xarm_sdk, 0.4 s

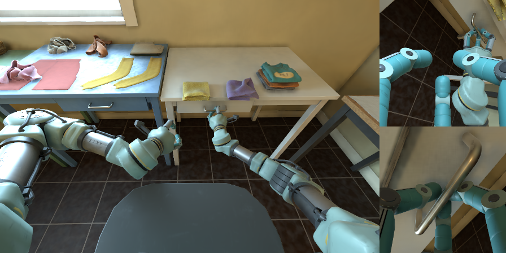R 728 -146 716, 99 0 -11, -11 0 -99, 3, tips 0 -10 144, 7 6 144, -7 5 144. L 472 66 833, 79 -24 -57, 55 -16 82, 27, tips 0 21 146, 19 -11 146, -19 -11 147. Base. Head 0 49. Camera 104 0 1294, 66 0 -75, 0 -100 0
right.set_servo_cartesian([728.4, -145.9, 716.0, -96.2, 0.0, -90.1])
right.set_gripper_position(17)
right.move_thumb(0.0, -10.1, 144.0)
right.move_index(7.0, 5.7, 144.0)
right.move_middle(-7.4, 5.2, 144.1)
left.set_servo_cartesian([471.9, 66.5, 833.2, 124.8, 0.1, 73.3])
left.set_gripper_position(162)
left.move_thumb(0.0, 21.3, 146.5)
left.move_index(18.7, -11.1, 146.2)
left.move_middle(-18.7, -10.9, 146.7)
base.move(0.0, 0.0, 0.0)
head.move(-0.1, 48.7)

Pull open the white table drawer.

right.set_servo_cartesian([727.8, -146.0, 719.2, -96.1, 0.0, -90.1])
right.set_gripper_position(168)
right.move_thumb(0.0, 12.8, 128.0)
right.move_index(-23.0, -13.3, 117.0)
right.move_middle(22.6, -12.7, 117.1)
left.set_servo_cartesian([472.4, 66.5, 833.1, 124.8, 0.1, 73.3])
left.set_gripper_position(163)
left.move_index(18.7, -11.2, 146.2)
left.move_middle(-19.0, -11.3, 146.5)
head.move(-0.1, 48.6)
